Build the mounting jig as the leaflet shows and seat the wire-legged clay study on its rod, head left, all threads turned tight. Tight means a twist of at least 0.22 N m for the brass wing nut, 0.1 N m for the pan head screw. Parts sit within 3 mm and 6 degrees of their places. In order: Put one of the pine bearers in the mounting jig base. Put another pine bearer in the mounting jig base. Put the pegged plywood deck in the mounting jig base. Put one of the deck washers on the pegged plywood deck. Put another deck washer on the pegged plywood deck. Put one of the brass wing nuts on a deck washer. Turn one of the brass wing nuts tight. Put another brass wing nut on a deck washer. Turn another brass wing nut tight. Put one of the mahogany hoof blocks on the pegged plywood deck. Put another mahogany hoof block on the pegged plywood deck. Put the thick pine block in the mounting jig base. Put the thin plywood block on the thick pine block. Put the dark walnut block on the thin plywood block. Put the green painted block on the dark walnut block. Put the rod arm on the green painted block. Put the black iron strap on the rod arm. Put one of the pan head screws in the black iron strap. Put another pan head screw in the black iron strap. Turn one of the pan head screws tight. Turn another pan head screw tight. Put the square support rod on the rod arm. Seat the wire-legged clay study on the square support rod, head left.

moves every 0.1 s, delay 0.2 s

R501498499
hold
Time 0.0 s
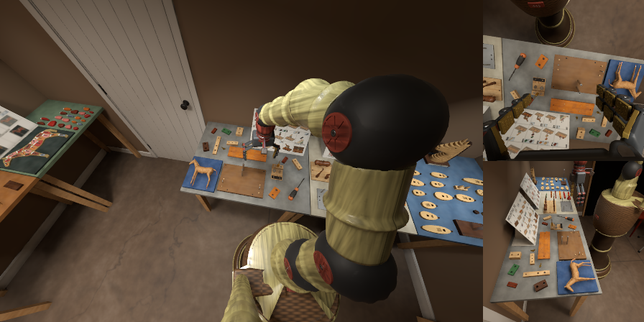C558 R522673359501600499400501500132e539535281 E500558

Re500505500
Re501509497
Re501511495
Re501510496
hold
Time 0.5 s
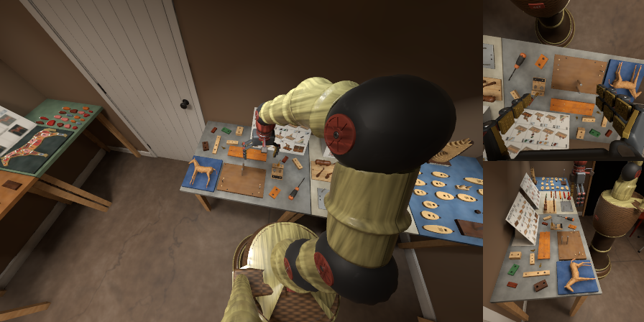C559 R522669359501600499400501500132e539534279 E500558

hold
hold
Re499503503
hold
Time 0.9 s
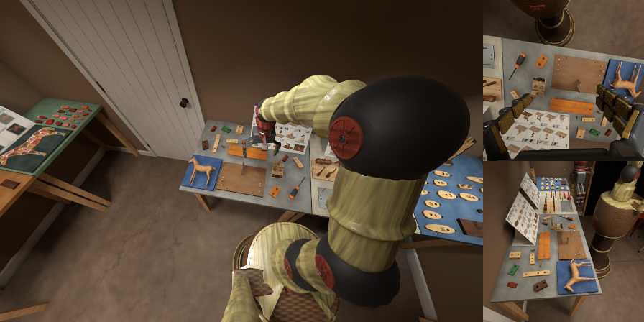C558 R522667359501600499400501500132e540533278 E500558

Re500505501
hold
Re500505501
hold
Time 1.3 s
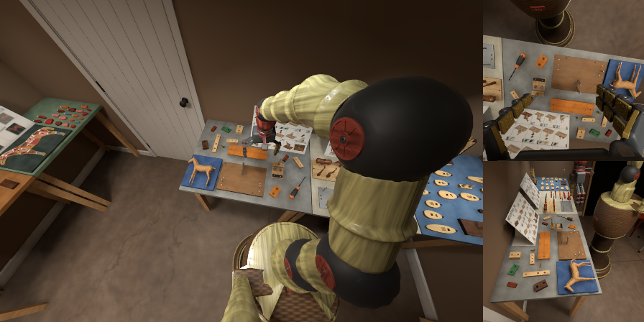C558 R522666359501600499400501500132e540533277 E500558

Re500505501
Re500505500
hold
Re500505501
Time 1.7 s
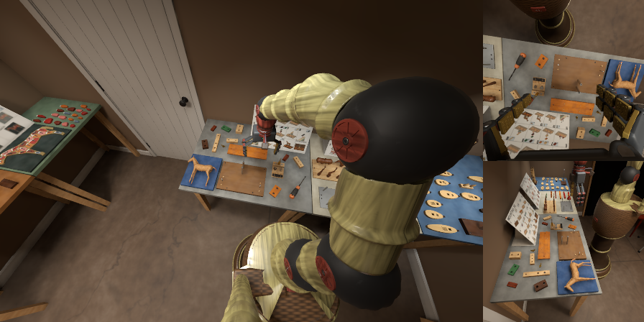C558 R522664359501600499400501500132e540533276 E500558

hold
Re500505501
R501498499
hold
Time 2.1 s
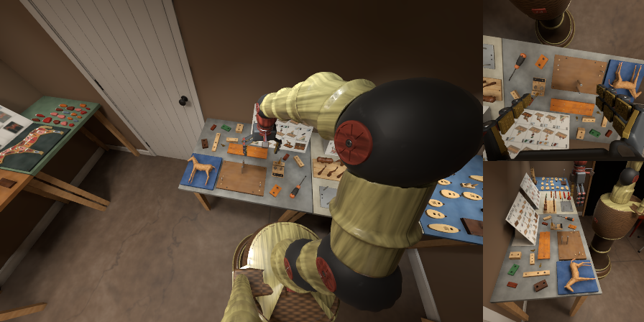C558 R522662359501600499400501500132e540532275 E500558

hold
hold
hold
B502501496
B509503483
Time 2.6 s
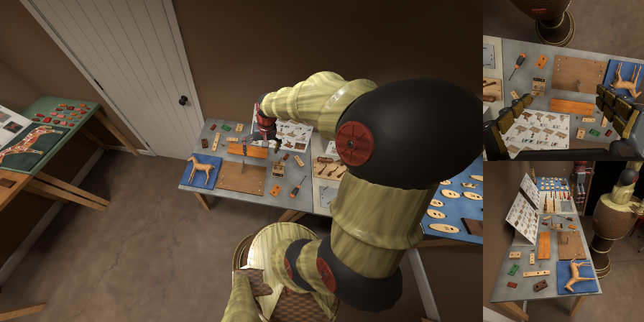C558 R522662359501600499400501500132e540532275 E500558

B519506466
B527508452
B532509445
B532509445
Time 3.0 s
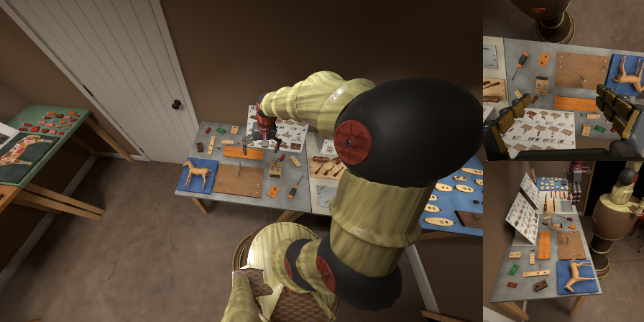C558 R522662361501600499400501500132e540533278 E500558

B527508452
B518506466
B509504484
B502507496
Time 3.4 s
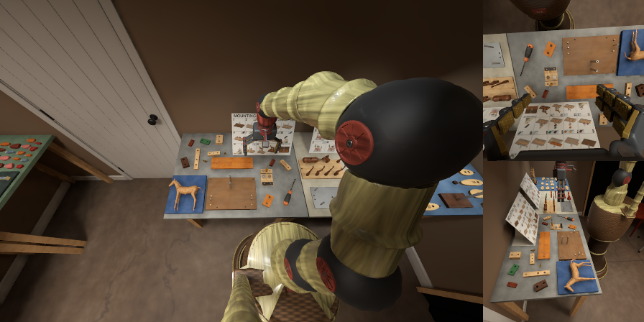C559 R523662358500600499400500500132e541532272 E500558

B500516501
B500529501
B500540501
B500549501
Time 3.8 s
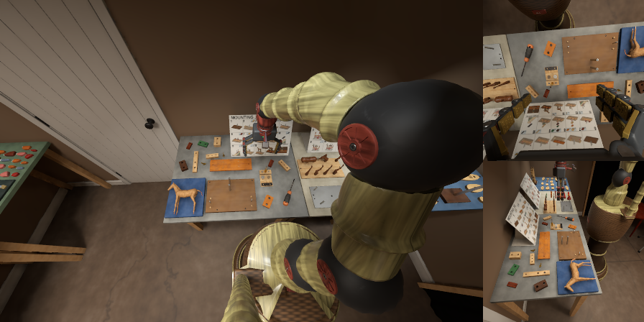C558 R521662359500600499400500500132e537532276 E500558

B500555501
B500558500
B500557500
R503498498 B500554501
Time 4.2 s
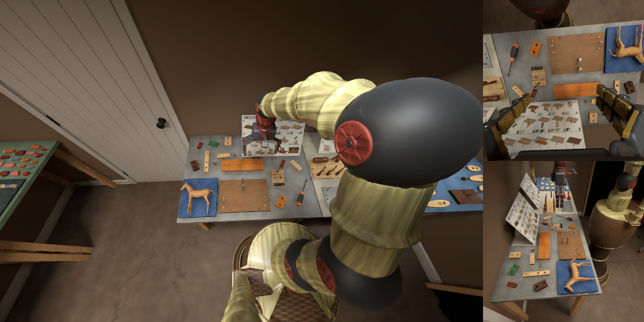C559 R522662359501600499400501500132e540532275 E500558

B500549501
B501541500
B501530500
B500517500
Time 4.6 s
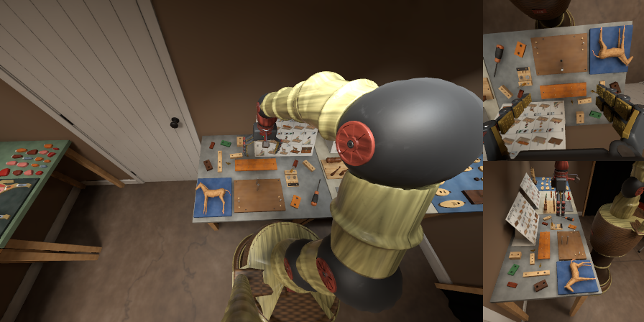C558 R523662359501600499400501500132e542532275 E500558

hold
hold
hold
hold
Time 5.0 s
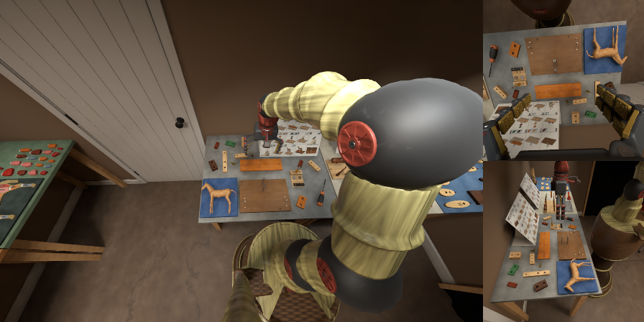C558 R523662359500600499400500500132e541532275 E500558

hold
hold
hold
hold
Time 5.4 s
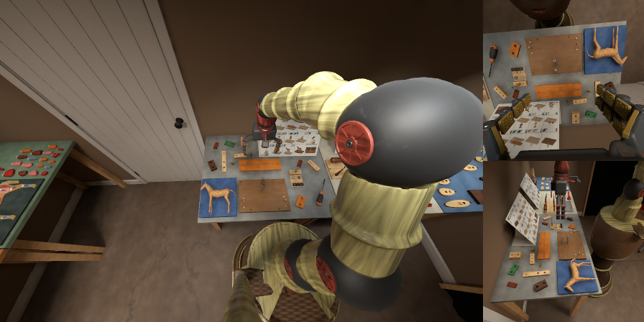C559 R522662359501600499400501500132e540532275 E500558

hold
R501501499
R500506499e499509504
R500512499e499516503
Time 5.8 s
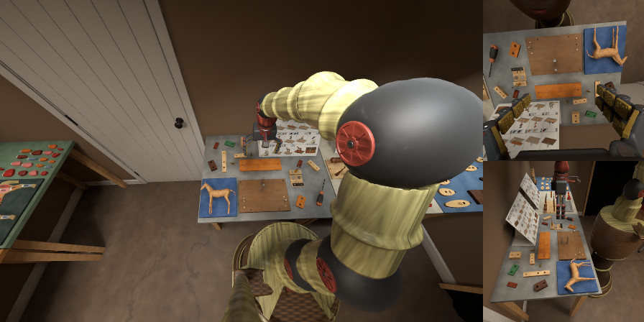C558 R522663359501600499400501500132e540532276 E500558

R501518498e499521503
R501521499e499522505
R502525499e499523506
R502524499e499524506
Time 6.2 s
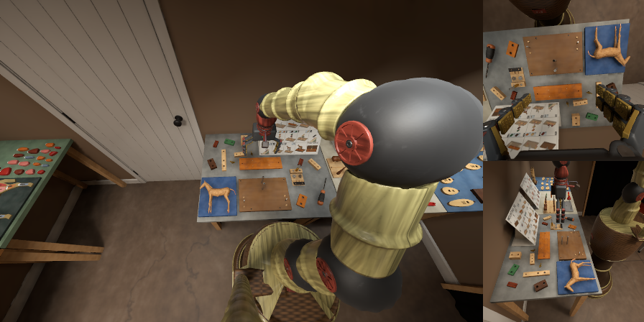C558 R522663359501600499400501500132e540533276 E500558

R501521499e499523504
R501519498e499522503
R501518498e499522503
R501519498e499522503
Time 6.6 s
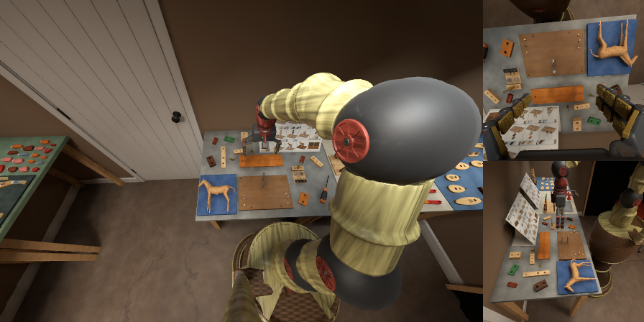C559 R522664359501600499400501500132e540532276 E500558

R501519499e499522503
R501520499e499522504
R501519499e499522504
R501519499e499522504
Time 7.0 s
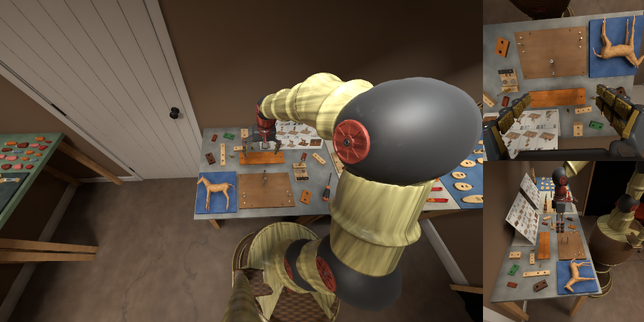C558 R522664359501600499400501500132e540533276 E500558

R501518499e499522503
R501518499e499522503
R501519499e499522503
R501519499e499522503
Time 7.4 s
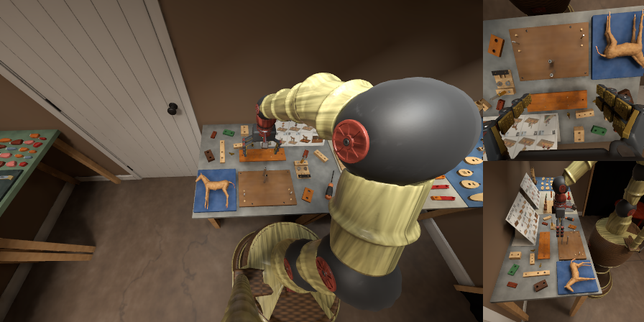C558 R522664359501600499400501500132e540533276 E500558

R502520499e499522503
R501519499e499522503
R501518499e499522503
R501516499e500521501
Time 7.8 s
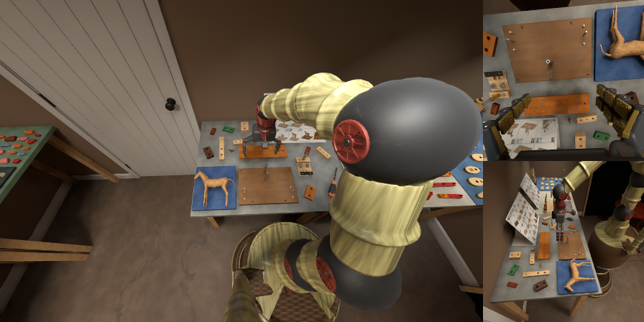C558 R522664359501600499400501500132e540533276 E500558

R501511499e500518500
R501505499e500511501
R501500499
hold
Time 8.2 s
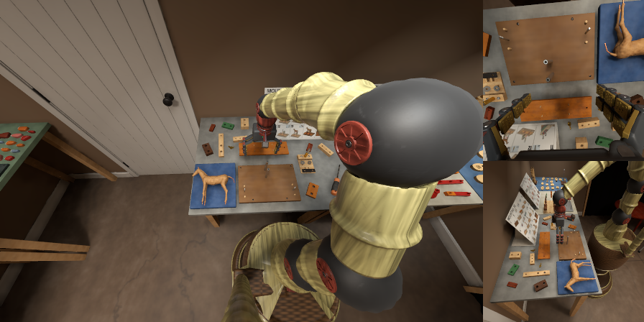C559 R522662359501600499400501500132e540532275 E500558

hold
hold
R500499500500500500474
R498501506
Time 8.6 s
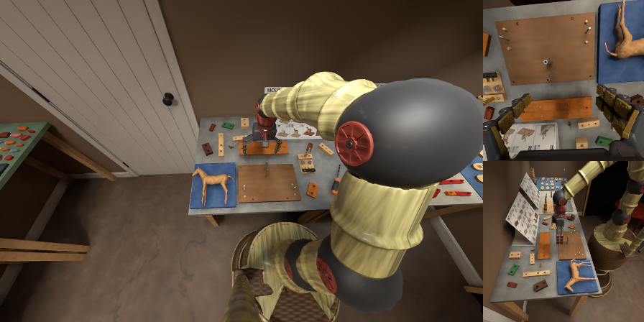C558 R522662359501600499400501500132e540532276 E500558

R494504514500499500500
R488509525500498500500
R484513534501497500500
R481516541501496501500
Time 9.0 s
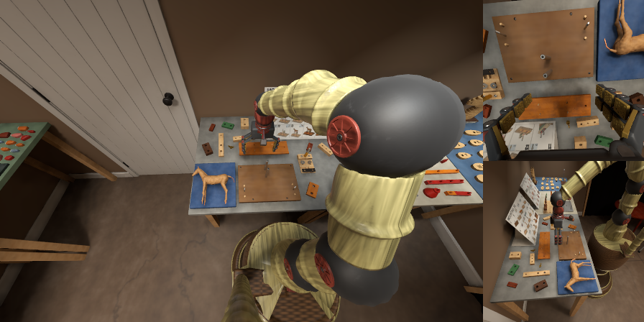C558 R519664366501600499400501499125e538535283 E500558

R480516544501496501500
R479516545501496501500
R479516544501497501500
R479517544501497501500
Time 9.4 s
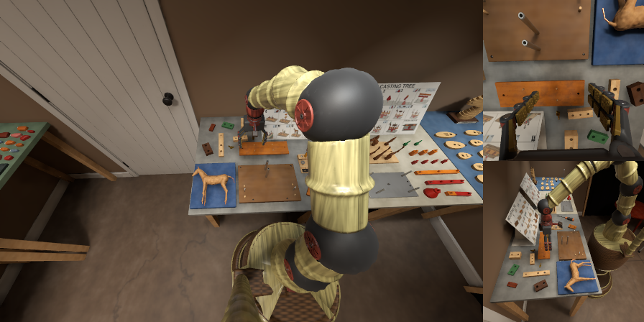C559 R511671383501600498400501494106e533543299 E500558

R480518544502496500500
R481521540502496500500
R484523534502497501500
R490520522
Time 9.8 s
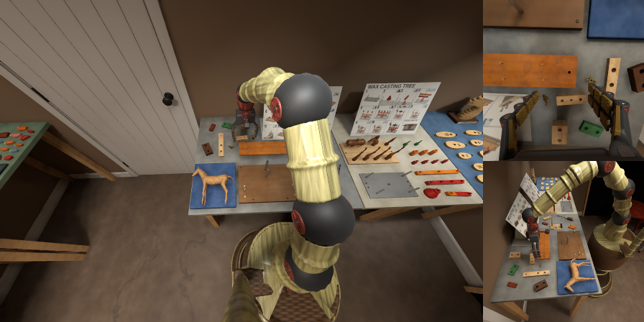C559 R501681403501600499401501488106e527555315 E500558

R495514511
R499507503
R500503500
R501499500
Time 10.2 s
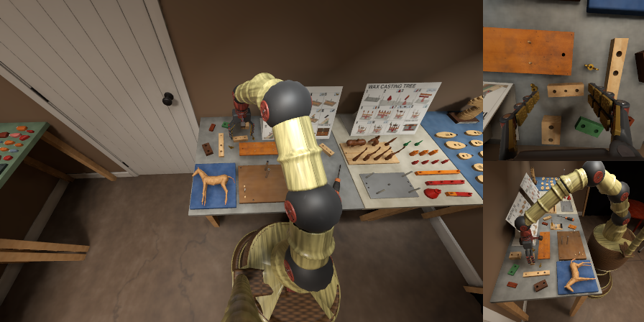C559 R499687407500600499401500487106e525562321 E500558

hold
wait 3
R501497498
R502497498
R502497498
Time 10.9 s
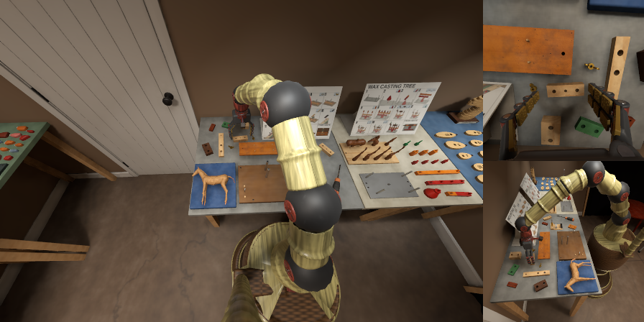C559 R499687408500600500401500487106e525562321 E500558

hold
hold
R499502499
R497507500500499500500
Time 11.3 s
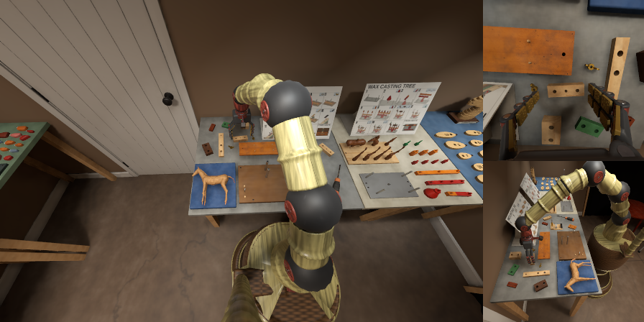C559 R499687408500600500401500487106e525562321 E500558

R497512500
R498514501
R499513500
R500510499
